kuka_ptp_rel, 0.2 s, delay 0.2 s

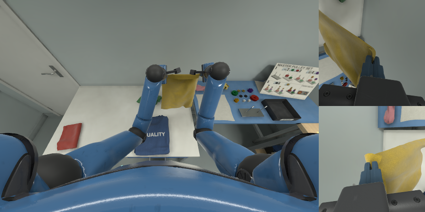R joints 5 27 124 -1 -103 77, 627 -268 1310, 73 -8 -67, -68 -16 -72, 3. L joints -28 30 115 -7 -97 109, 615 -35 1308, 72 -24 -66, 68 1 73, 4. Torso joints 845. Base. Head 0 57. Camera 100 0 1757, 54 0 -84, 0 -100 0

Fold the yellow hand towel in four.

R: PTP_REL {A1 -0.49, A2 0.21, A3 2.44, A4 0.11, A5 -0.19, A6 2.58}
R: GRIP(0.0)
L: PTP_REL {A1 0.39, A2 0.15, A3 2.46, A4 -0.43, A5 -0.11, A6 -1.43}
L: GRIP(1.0)
